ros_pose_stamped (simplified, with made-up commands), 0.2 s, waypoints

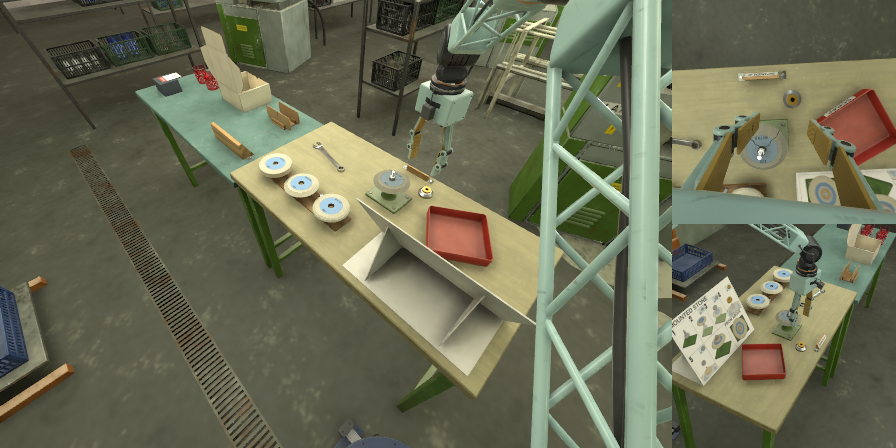R 765 586 160, 1 0 -100, -20 -98 0, 95. Camera 34 264 725, 45 46 -77, 71 -70 0
pose: {position: {x: 0.7655, y: 0.5865, z: 0.1601}, orientation: {x: -0.995, y: 0.099, z: -0.005, w: 0.001}}
gripper: {position: 0.0951}

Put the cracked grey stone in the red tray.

pose: {position: {x: 0.7212, y: 0.6201, z: 0.1621}, orientation: {x: -0.992, y: 0.125, z: -0.002, w: -0.003}}
gripper: {position: 0.1350}
